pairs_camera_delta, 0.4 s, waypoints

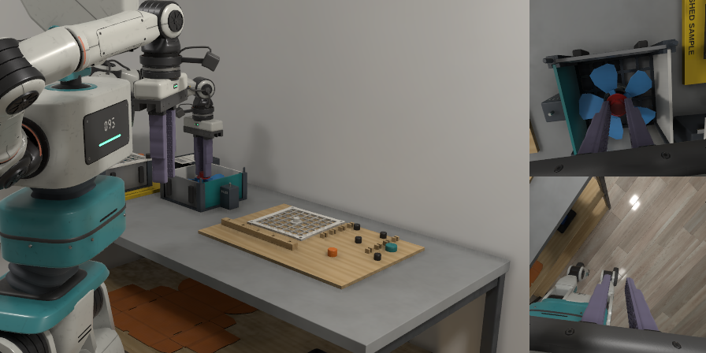R -174 -6 1223, -2 96 27, -23 26 -94, 26. L -188 -14 2174, -1 96 27, -73 -19 65, 25. Base. Camera 1521, 2 -96 -27

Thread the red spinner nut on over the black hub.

R: position x=+0 y=+0 z=+0 | L: position x=+0 y=+1 z=+0 rotation rx=+0.0 ry=+1.7 rz=+0.5 grip=+11 | base forward=+0 left=+0 turn_left=+0.0
